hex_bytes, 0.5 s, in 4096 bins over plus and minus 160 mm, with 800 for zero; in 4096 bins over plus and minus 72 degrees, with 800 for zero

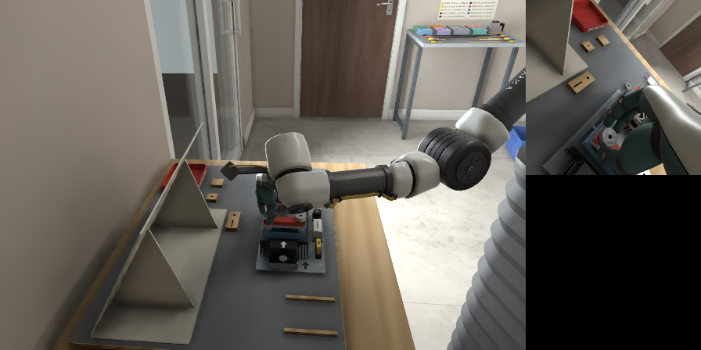R -1 512 681, 0 100 0, -20 0 98, 24, tips 15 27 124, 24 66 125, 6 66 125, -10 40 66, -21 39 59. Base. Camera 1466, -1 52 85, 100 2 0

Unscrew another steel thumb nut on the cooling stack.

7FB8028108017FF7EBD928028318007F37C98008007C5801800800800800800800800800800
